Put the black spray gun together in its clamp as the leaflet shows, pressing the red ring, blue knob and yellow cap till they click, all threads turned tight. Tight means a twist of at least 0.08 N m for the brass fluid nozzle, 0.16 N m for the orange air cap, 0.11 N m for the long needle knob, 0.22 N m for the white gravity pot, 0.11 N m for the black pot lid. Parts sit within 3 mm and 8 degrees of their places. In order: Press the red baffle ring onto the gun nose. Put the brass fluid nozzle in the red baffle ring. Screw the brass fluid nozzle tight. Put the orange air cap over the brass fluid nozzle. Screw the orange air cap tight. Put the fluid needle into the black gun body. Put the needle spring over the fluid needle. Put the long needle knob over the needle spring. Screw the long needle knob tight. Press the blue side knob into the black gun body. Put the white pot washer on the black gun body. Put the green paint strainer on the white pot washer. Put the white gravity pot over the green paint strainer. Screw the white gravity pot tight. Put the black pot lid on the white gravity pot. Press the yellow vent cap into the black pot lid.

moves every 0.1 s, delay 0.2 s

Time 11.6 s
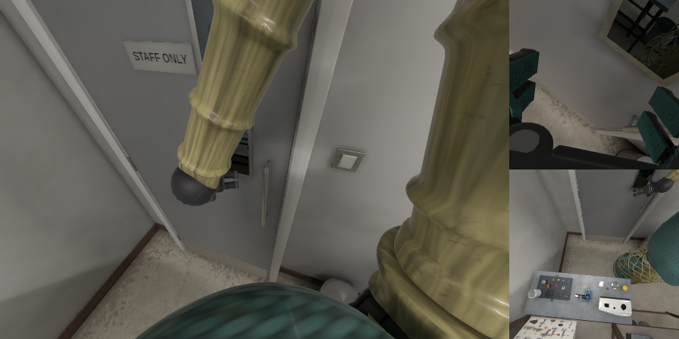C542 R466599342492571570599500511112e530454289 E481542

B568505578
B564505574
B561505570
B556504563
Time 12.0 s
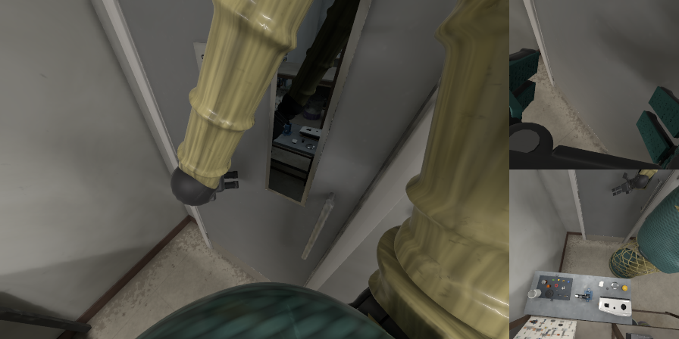C542 R466599342492571570599500511112e530454289 E481542

B550503556
B544503550
B538502544
B531502534
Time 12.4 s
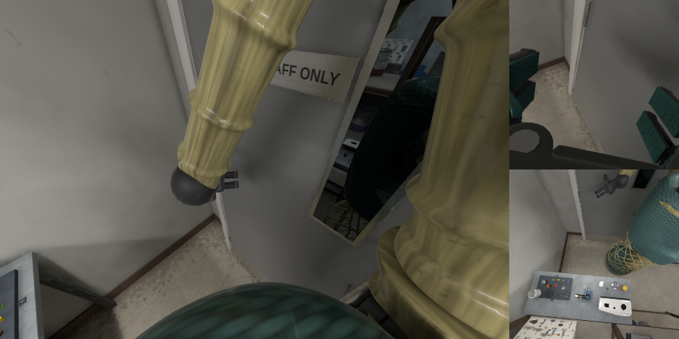C542 R466599342492571570599500511112e530454289 E481542

R501499499 B523501526
B515501516
R503499498 B507501509
R502499498 B502501506
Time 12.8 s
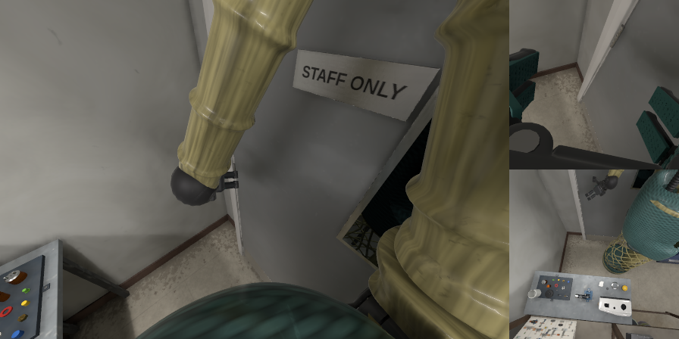C542 R467599342492571570599500511112e531454288 E481542

B500501510
B499501518
B499501526
B499501533
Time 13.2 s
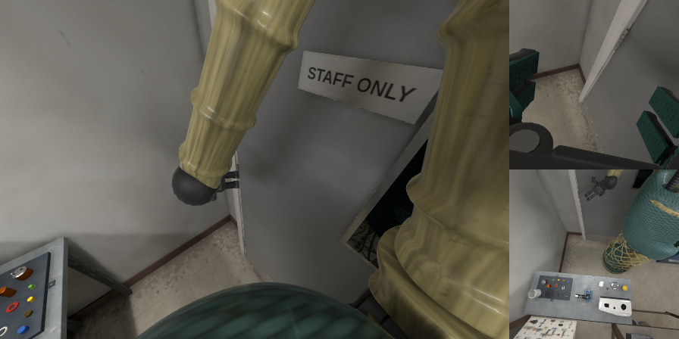C542 R467599343492571570599500511112e531454289 E481542

R499500499 B499501539
B500501545
B500501551
B500501556
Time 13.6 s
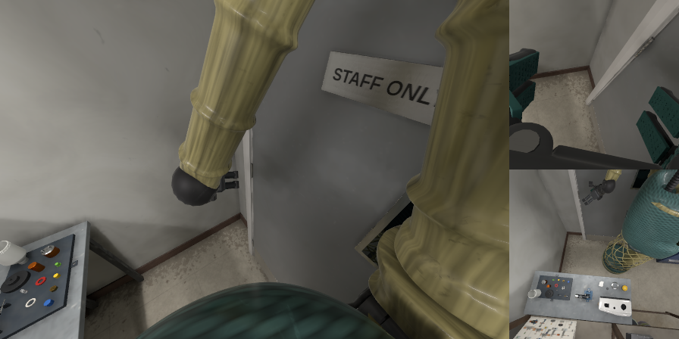C542 R467599343492571570599500511112e530454289 E481542

R499500500 B499501562
R499499499 B499501566
R499499499 B500501572
B500501575
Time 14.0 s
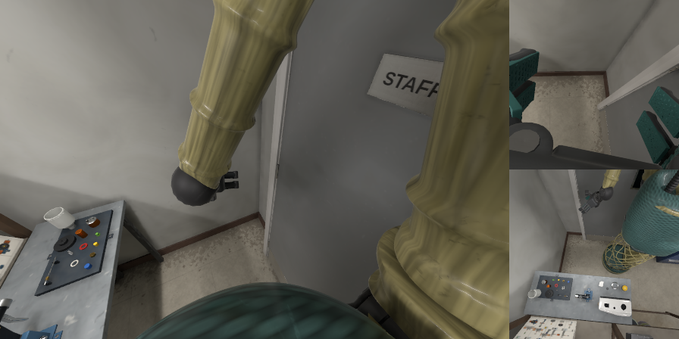C542 R466599343492571570599500511112e530454289 E481542

B499501578
B499501580
B499501583
B499501584
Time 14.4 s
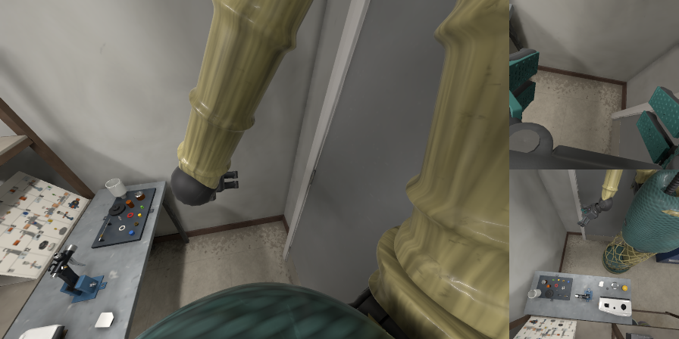C542 R466599343492571570599500511112e530454289 E481542

R499500500 B499501585
B499501585
B499501584
B499501583
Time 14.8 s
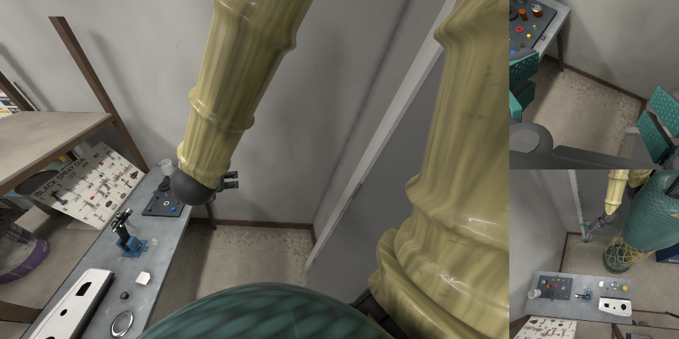C542 R466599342492571570599500511112e530454289 E481542

B499502581
B499502579
B499502574
B499502571
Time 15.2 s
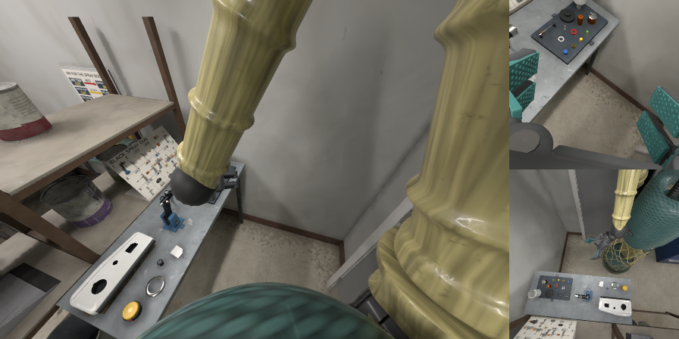C542 R466599342492571570599500511112e530454289 E481542

B499502567
B499502562
R501500500 B499502557
B499502551
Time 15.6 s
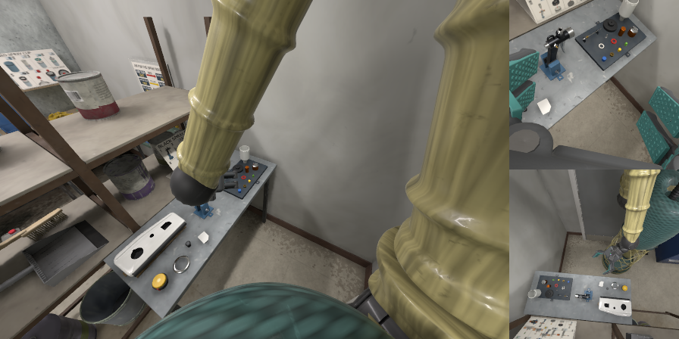C542 R466599342492571570599500511112e530454289 E481542

B499502544
B499502537
B499502531
R501500500 B498502524
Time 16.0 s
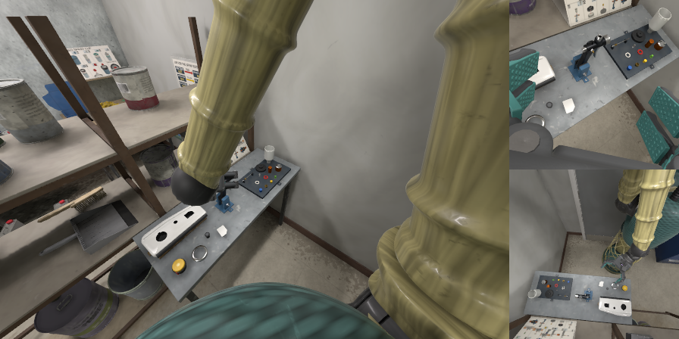C542 R466599343492571570599500511112e531454289 E481542

B498502516
B498502510
hold
hold
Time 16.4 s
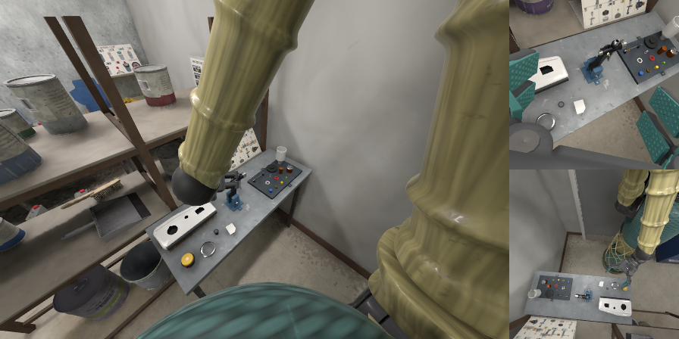C542 R467599343492571570599500511112e531454289 E481542

hold
R503502512500501499500e512507525 B500500500
R507504526500502498500e526517551
R511508542499503497500e527521555
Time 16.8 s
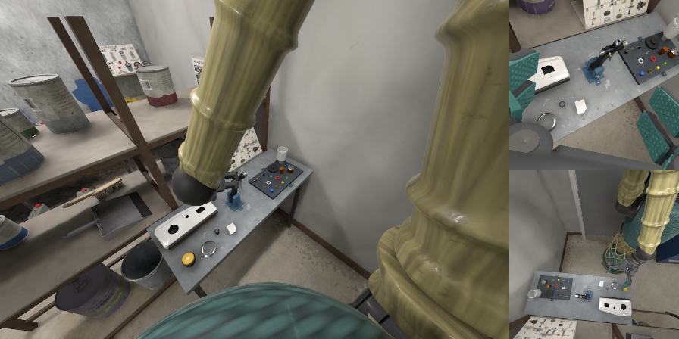C542 R467599345493571570599499511112e533455294 E481542

R515509550499504496500e515519539
R514508551500505495500e504514527
R512507552501505494500
R513508556500505494500
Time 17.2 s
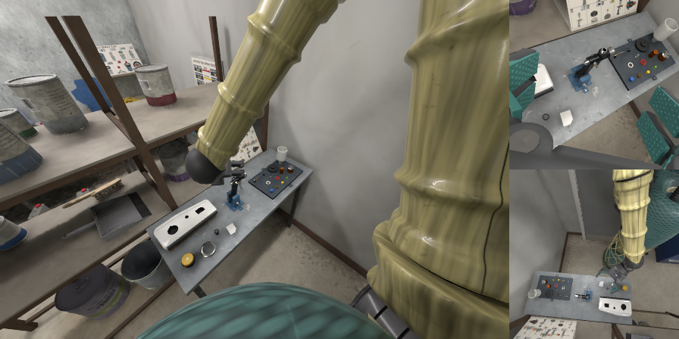C542 R472603364501572569600494505112e540463311 E481542

R516510560500505494500
R517509559500505495500
R515508556500505495500
R512507552501504495500
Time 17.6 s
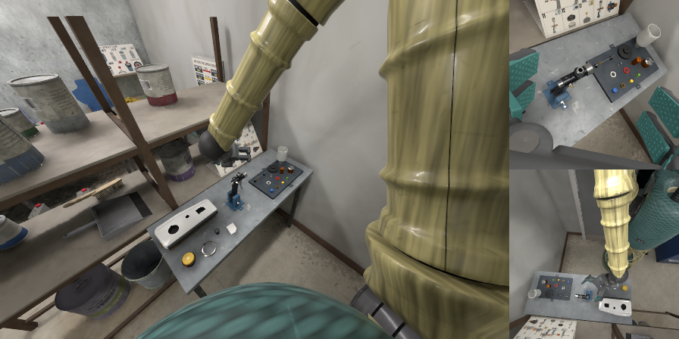C542 R479607389512572568599485498112e539469321 E481542

R511506547501503496500
R510505538501502498500
R507503527501501499500
R503501513
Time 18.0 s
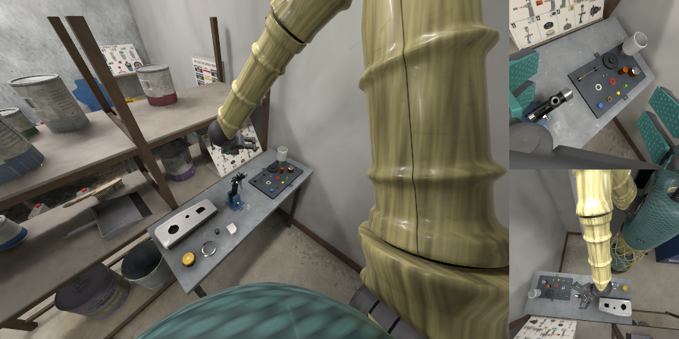C542 R485611409520571567598480493112e539476330 E481542

R499499503
hold
R499499500500500500500
hold
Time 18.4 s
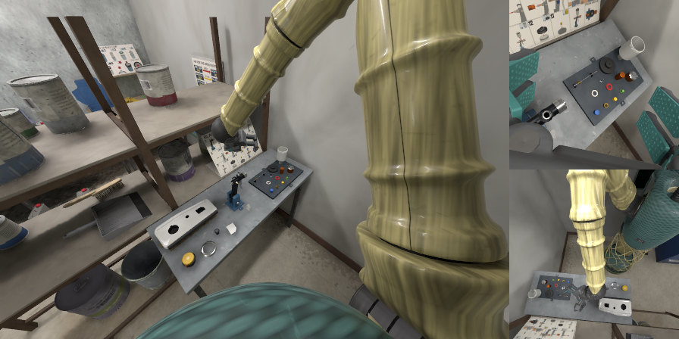C542 R485611413520571568598479493112e539477332 E481542

hold
R504507503497492505460e524503505
R510516508493484511460e550508512
R520526514492480515460e555511513
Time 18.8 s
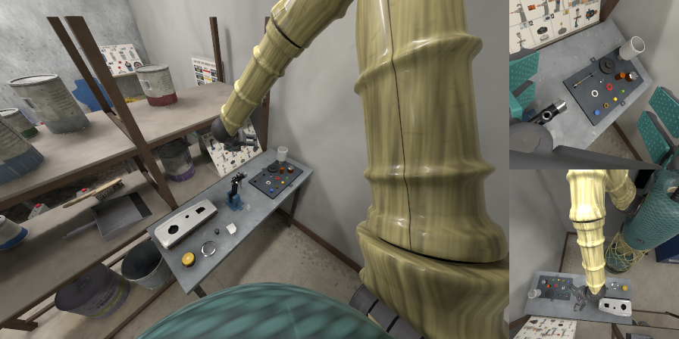C542 R486612414516573567598481497108e543478333 E481542

R525534517492479517460e551516514
R527540518493479516471e556527521
R530544519494480513500e566541528
R534547520496480509500e573553529
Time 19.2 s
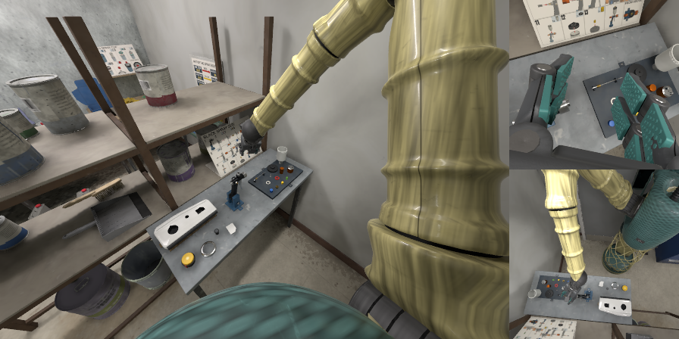C542 R494625421480579558596505527038e564485340 E481542

R535547522499479505500e569559526
R535546522501476500500
R533545522503472494500
R532546521503469488500
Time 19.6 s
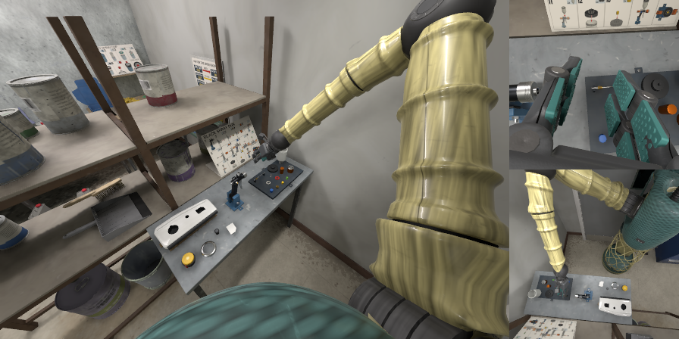C542 R508645430458579545582512555039e588507351 E481542

R533547521503467483500
R532543521501467480500
R531540519499467478500
R526534516498468476500e443516521
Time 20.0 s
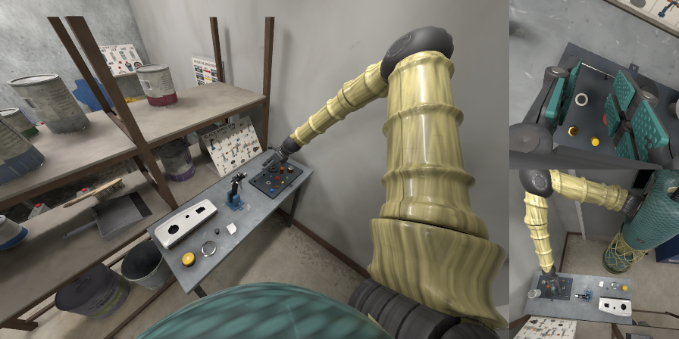C542 R523665439459587527547495588039e583519360 E481542

R521529513497470476500e440517518
R516522510495471476500e436517515
R512519508494473477500e437519512
R508520505495480482500
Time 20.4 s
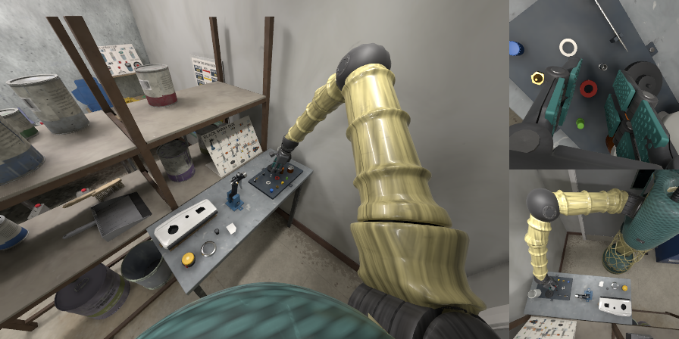C542 R534678445482598507500492600039e559527368 E481542

R504522502496487489500
R502515501498494495500
R500505501500498498500
hold
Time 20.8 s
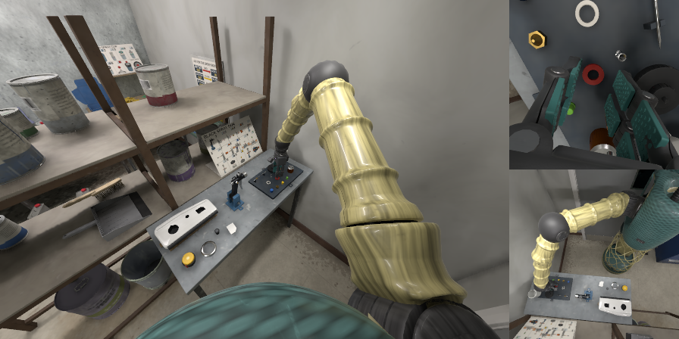C542 R536687447499600499477501597039e546535371 E481542

hold
hold
hold
R501509499
